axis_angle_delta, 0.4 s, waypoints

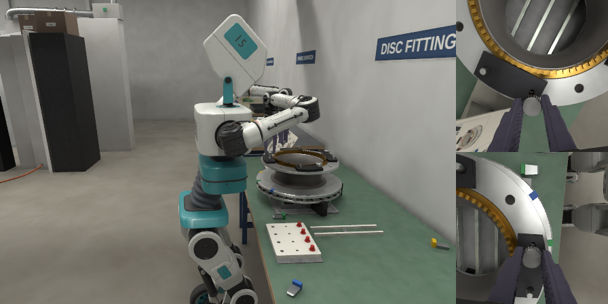R 300 125 272, 0 0 -100, -98 21 0, 28. L 437 312 272, 0 0 -100, -88 -48 0, 28. Base. Camera -134 -1180 665, 16 95 -28, 99 -17 -1

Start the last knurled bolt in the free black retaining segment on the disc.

right position: -0.1 -0.7 -1.0; rotation: -0.07 0.02 1.00 9.5; gripper: 1.4
left position: 0.2 -0.8 -0.9; rotation: -0.02 -0.03 1.00 9.1; gripper: 1.4
base: 0.0 0.0 0.0
